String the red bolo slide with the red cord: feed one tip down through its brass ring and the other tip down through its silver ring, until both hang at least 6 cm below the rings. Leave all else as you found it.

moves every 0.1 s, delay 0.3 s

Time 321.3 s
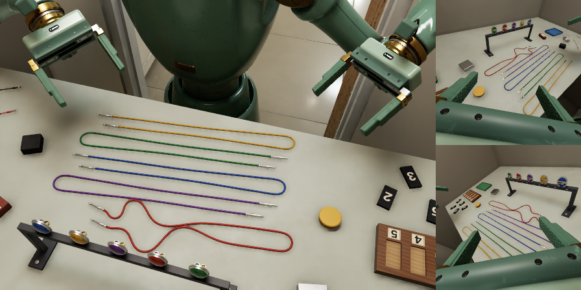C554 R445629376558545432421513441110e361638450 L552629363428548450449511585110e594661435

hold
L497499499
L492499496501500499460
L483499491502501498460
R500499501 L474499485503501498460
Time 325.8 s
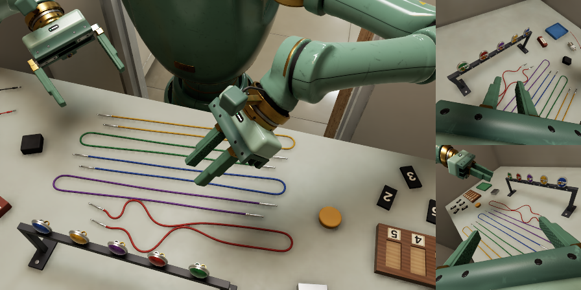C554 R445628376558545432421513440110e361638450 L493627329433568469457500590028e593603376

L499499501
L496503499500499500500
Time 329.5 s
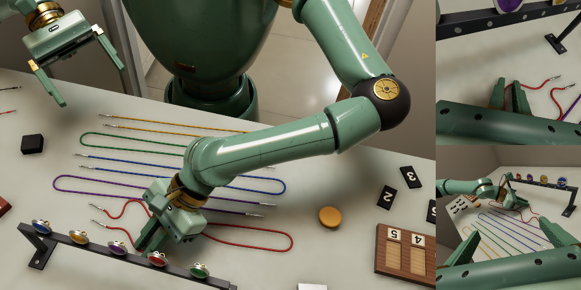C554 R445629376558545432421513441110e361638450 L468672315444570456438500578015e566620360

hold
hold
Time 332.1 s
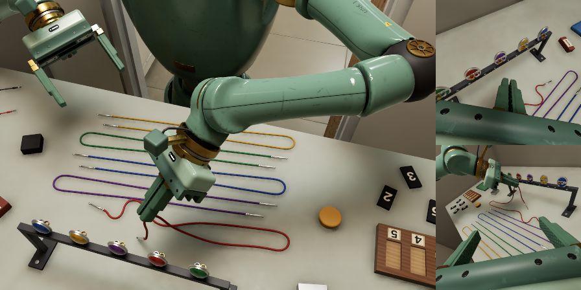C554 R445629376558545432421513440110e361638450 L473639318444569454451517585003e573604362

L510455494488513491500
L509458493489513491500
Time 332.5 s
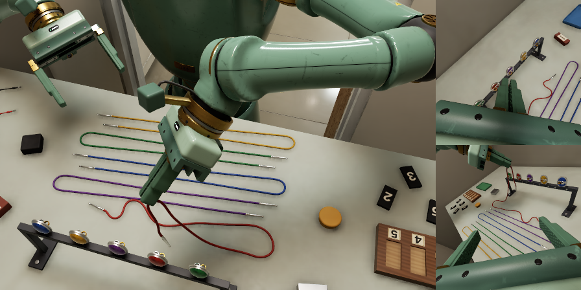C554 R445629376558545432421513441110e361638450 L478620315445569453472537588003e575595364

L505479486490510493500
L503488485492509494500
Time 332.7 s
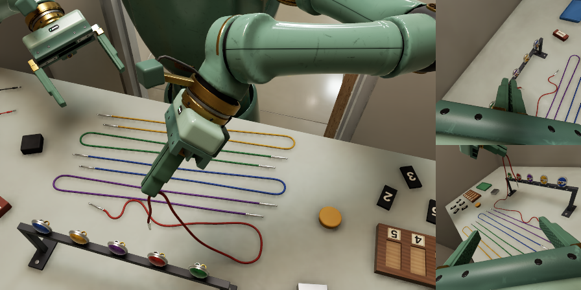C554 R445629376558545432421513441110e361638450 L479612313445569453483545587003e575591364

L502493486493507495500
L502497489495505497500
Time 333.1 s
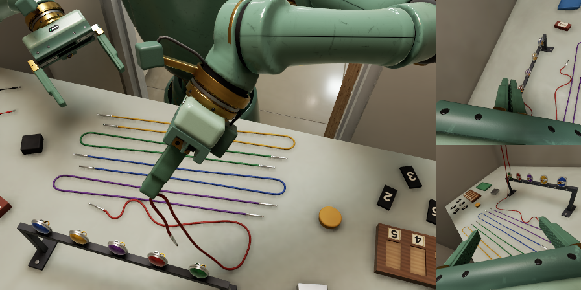C554 R445629376558545432421513441110e361638450 L481604307444568453501557582003e573587365

hold
hold
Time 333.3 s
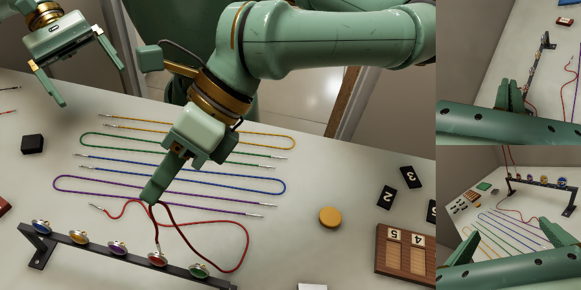C554 R445629376558545432421513441110e361638450 L482604305444568452504560580003e572587364

hold
hold
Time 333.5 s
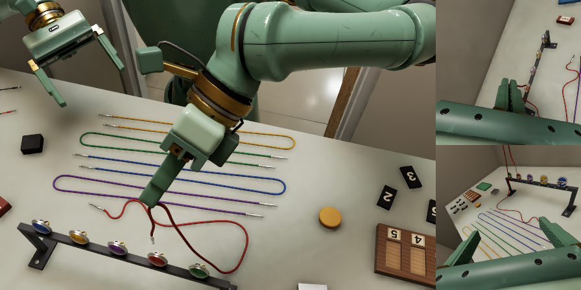C554 R445629376558545432421513441110e361638450 L482603305444568452505560580003e572587364

hold
hold
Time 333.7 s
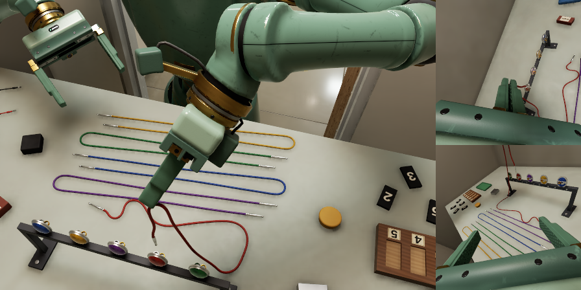C554 R445629376558545432421513441110e361638450 L482603305444568452505560580003e572587364

hold
hold
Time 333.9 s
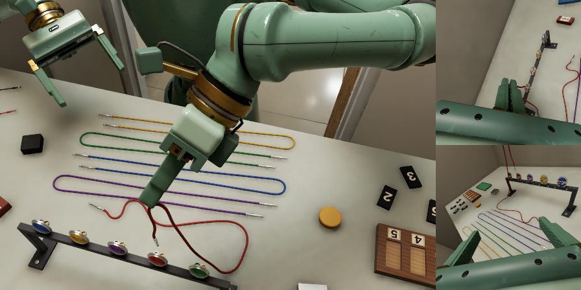C554 R445629376558545432421513441110e361638450 L482603305444568452505560580003e572587364

hold
hold
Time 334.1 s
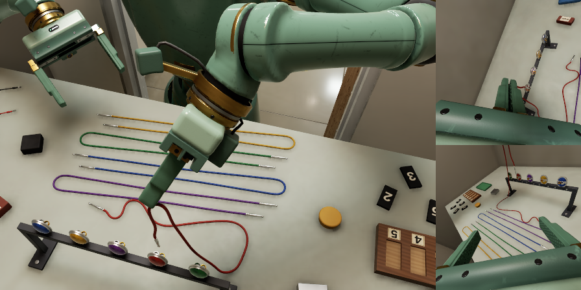C554 R445629376558545432421513441110e361638450 L482603305444568452505560580003e572587364

hold
hold
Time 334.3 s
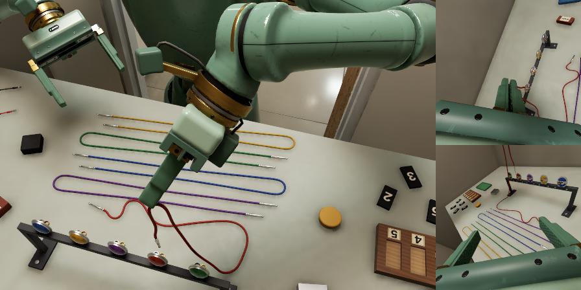C554 R445629376558545432421513441110e361638450 L482603305444568452505560580003e572587364

hold
hold
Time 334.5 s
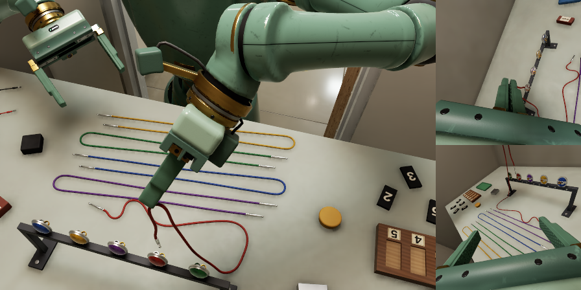C554 R445629376558545432421513441110e361638450 L482603305444568452505560580003e572587364

hold
hold
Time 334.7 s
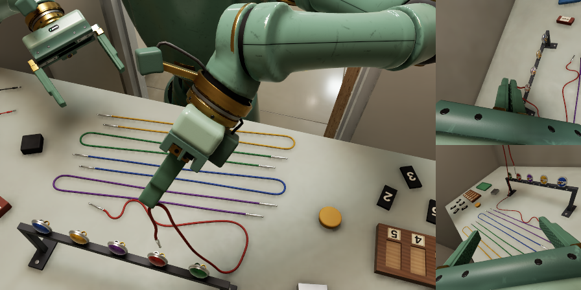C554 R445629376558545432421513441110e361638450 L482603305444568452505560580003e572587364

hold
L500501500
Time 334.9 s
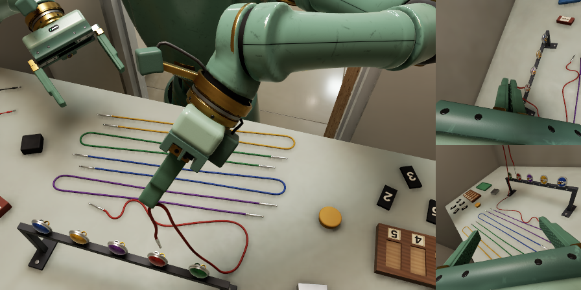C554 R445629376558545432421513441110e361638450 L482603305444568452505560580003e572587364

L500503499e500499500
L499505498e500500500
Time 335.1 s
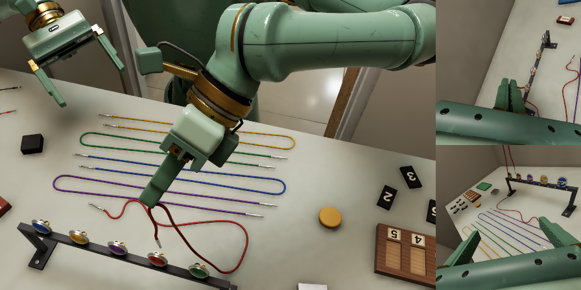C554 R445629376558545432421513441110e361638450 L482603305444568452505560580003e572587364

L499506498e500500500
L499505499e499502499
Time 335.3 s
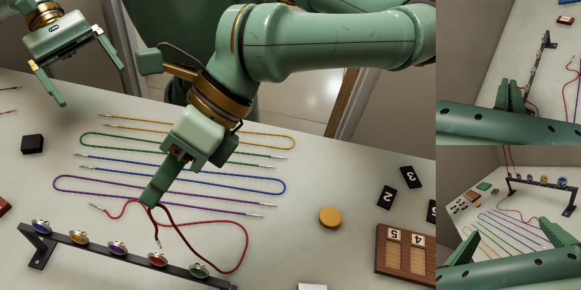C554 R445629376558545432421513441110e361638450 L482604304444568452505560580003e572587364

L500504501e501502500
hold
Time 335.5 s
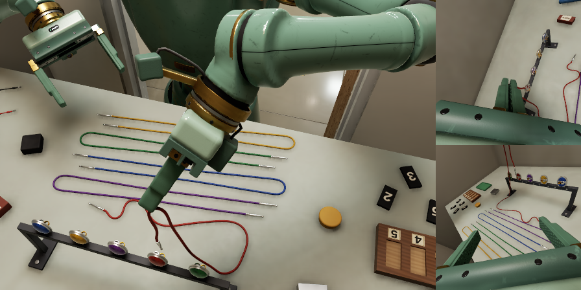C554 R445629376558545432421513441110e361638450 L481605304444568453505560580003e572587364

hold
hold
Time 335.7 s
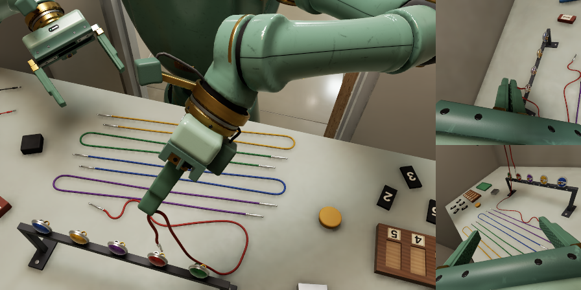C554 R445629376558545432421513440110e361638450 L481606304444568452505560580003e572587364

hold
hold
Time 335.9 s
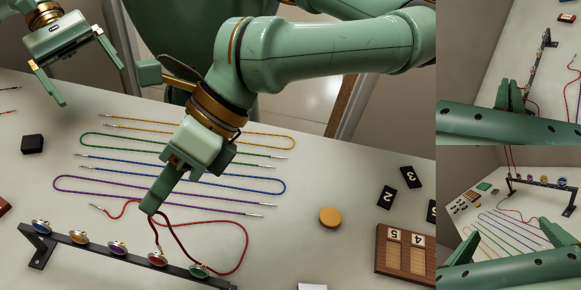C554 R445629376558545432421513440110e361638450 L481607304444568452505560580003e572587364

hold
hold
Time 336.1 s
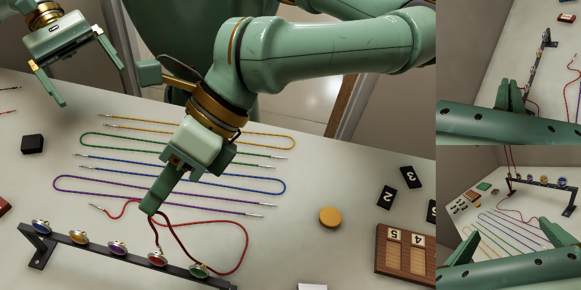C554 R445629376558545432421513441110e361638450 L481607304444568452505560580003e572588364

hold
hold
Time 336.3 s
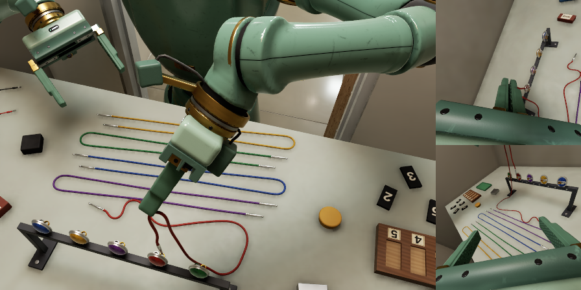C554 R445629376558545432421513441110e361638450 L481607304444568452505560580003e572588364

hold
L500500499
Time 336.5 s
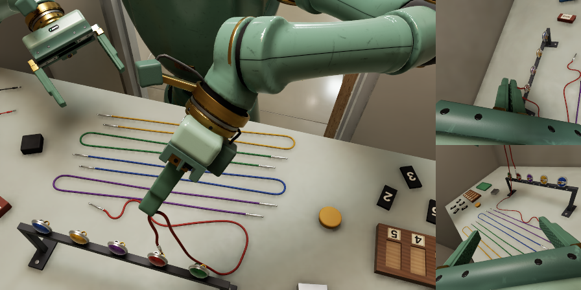C554 R445629376558545432421513441110e361638450 L481607304444568452505560580003e572588364

hold
L500501499
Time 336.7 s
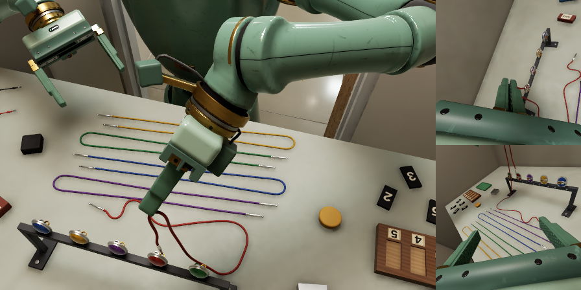C554 R445629376558545432421513441110e361638450 L481607304444568452505560580003e572588364

hold
L500502500
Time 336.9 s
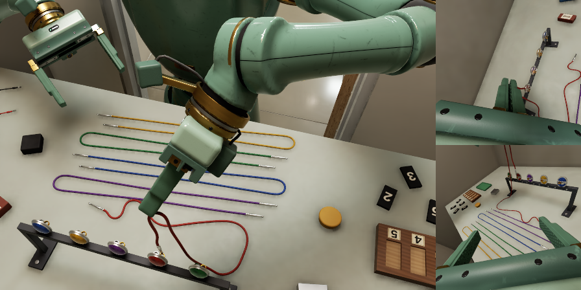C554 R445629376558545432421513441110e361638450 L481607303444568452505560580003e572588364

L500503500
L500505500
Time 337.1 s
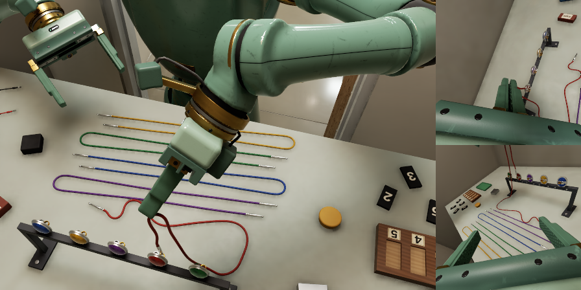C554 R445629376558545432421513441110e361638450 L481607303444568452505560580003e572588364

L500506500
L500507499
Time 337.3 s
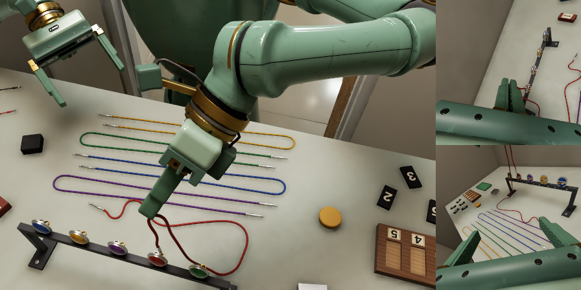C554 R445629376558545432421513441110e361638450 L481608303444568452505560580003e572588364

L500507498
L500508499
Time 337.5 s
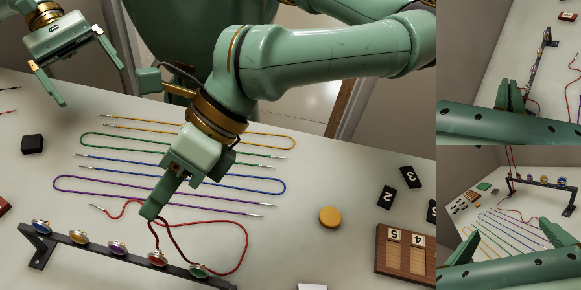C554 R445629376558545432421513441110e361638450 L481609303444568452505560580003e572588364

L500509500
L500511501
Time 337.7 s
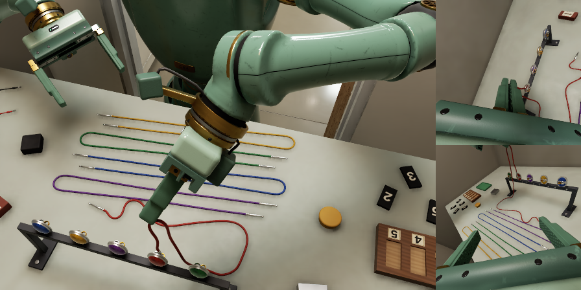C554 R445629376558545432421513441110e361638450 L481611303444568452505560580003e572589363

L499513502
L499515504
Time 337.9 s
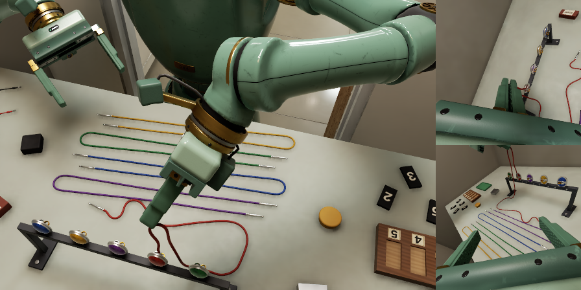C554 R445629376558545432421513441110e361638450 L481613302444568452505560580003e572590363

L499515505
L499516505
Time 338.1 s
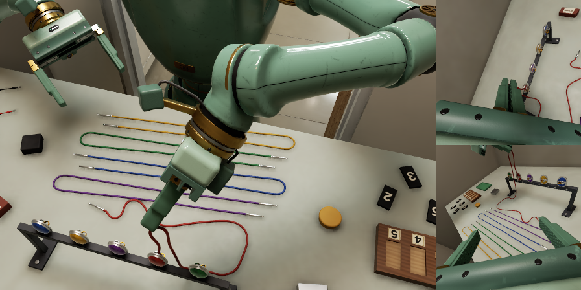C554 R445629376558545432421513441110e361638450 L481615302444568452505560580003e572591363

L499516505
L499516505
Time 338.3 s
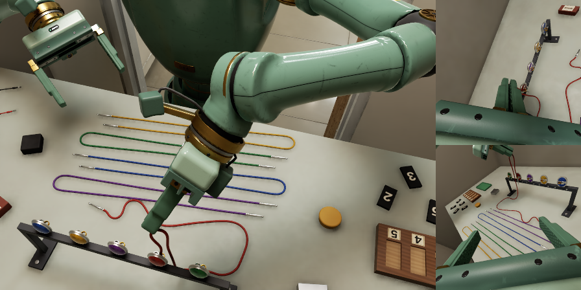C554 R445629376558545432421513441110e361638450 L480619303445568452505560580003e573592363

L499515505
L500514504
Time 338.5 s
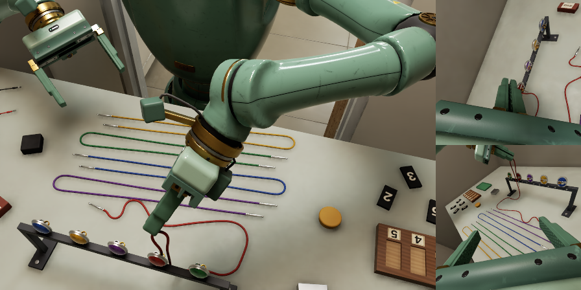C554 R445629376558545432421513441110e361638450 L480622304445568452505560580003e573594363

L501513504
L505512505
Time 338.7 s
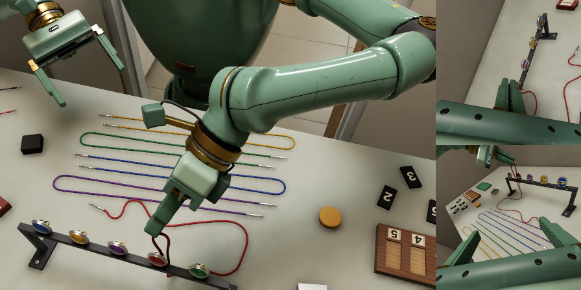C554 R445629376558545432421513441110e361638450 L480626305445568452505560580003e574595363

L509511507
L513510508
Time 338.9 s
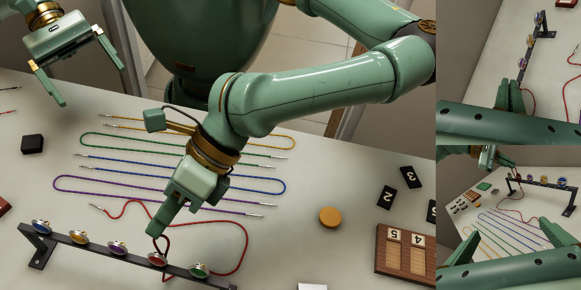C554 R445629376558545432421513441110e361638450 L480629306445568452505560580003e574597363

L515510509
L512510508
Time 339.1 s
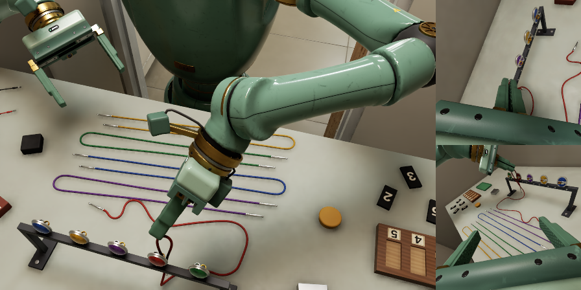C554 R445629376558545432421513441110e361638450 L481631307445568452505560580003e575598364

L508509505
L504505502
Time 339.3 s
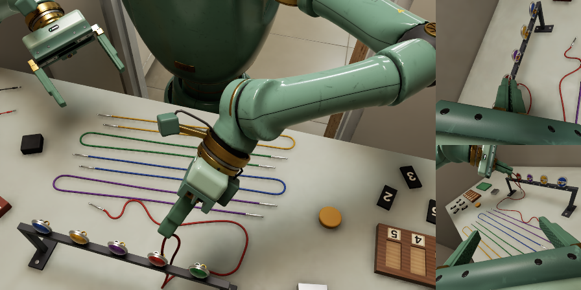C554 R445629376558545432421513440110e361638450 L484634308445568452505560580003e578599365

hold
hold
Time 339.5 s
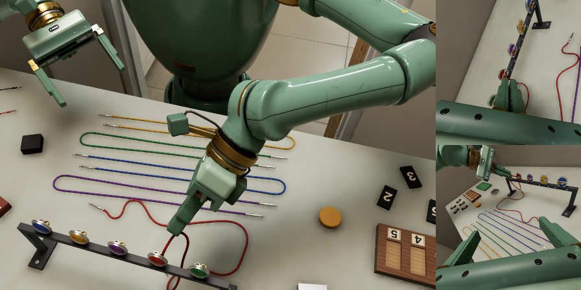C554 R445629376558545432421513440110e361638450 L486636310445568452505560580003e581600367

hold
hold
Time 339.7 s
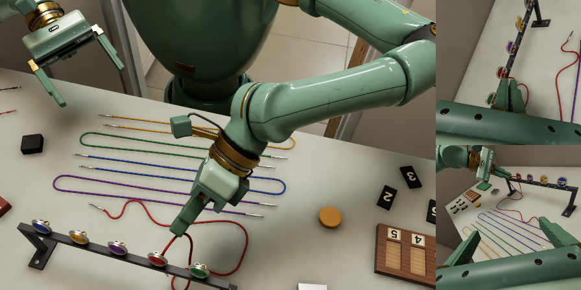C554 R445629376558545432421513441110e361638450 L487637310445568452505560580003e582601367

hold
hold
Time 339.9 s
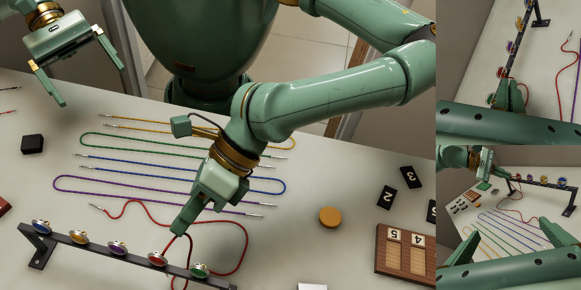C554 R445629376558545432421513441110e361638450 L487637310445568452505560580003e582601367

hold
hold
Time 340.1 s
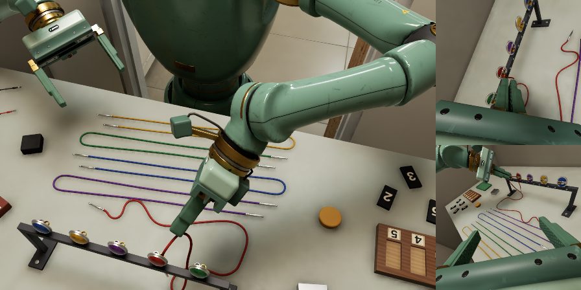C554 R445629376558545432421513441110e361638450 L487637310445568452505560580003e582601367

hold
hold
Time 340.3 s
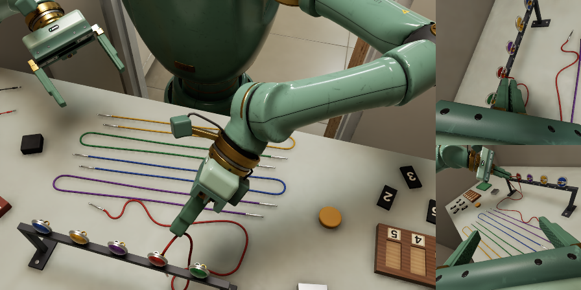C554 R445629376558545432421513441110e361638450 L487637310445568452505560580003e582601367

hold
hold
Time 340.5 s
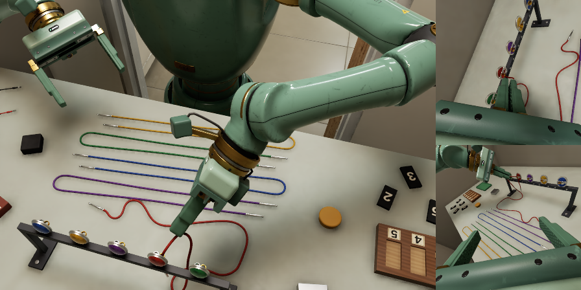C554 R445629376558545432421513441110e361638450 L487637310445568452505560580003e582601367

hold
hold
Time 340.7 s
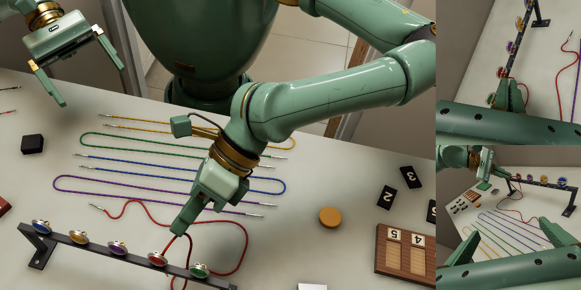C554 R445629376558545432421513441110e361638450 L487637310445568452505560580003e582601367

L501500501500500500512
hold
